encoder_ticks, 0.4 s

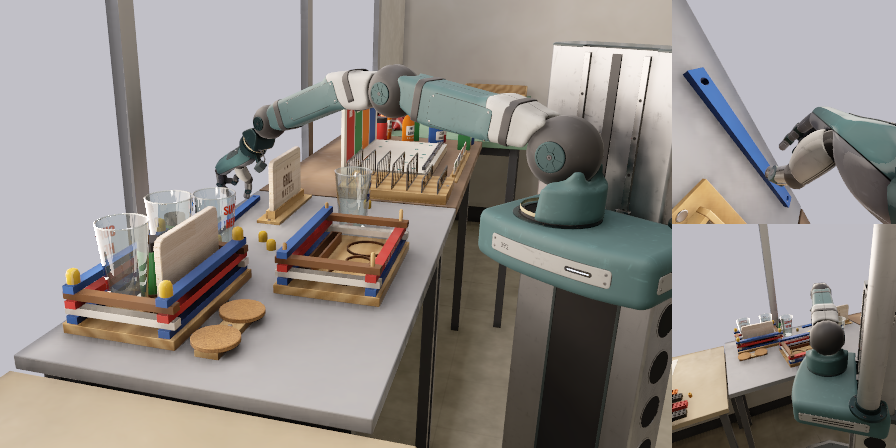R joints 80 73 39 24 -37, 198 -801 860, -32 -26 -91, 63 -77 0, 18, tips 15 24 124, 15 70 126, 7 43 74. Torso joints 608. Base. Camera 975 581 1312, -59 -74 -32, -79 62 1
2954,2879,2492,2326,1623,18,15,24,124,15,70,126,7,43,74,608,0,0,2048

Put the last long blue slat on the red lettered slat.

2952,2913,2471,2314,1628,17,15,24,124,15,69,126,7,43,74,608,0,0,2048
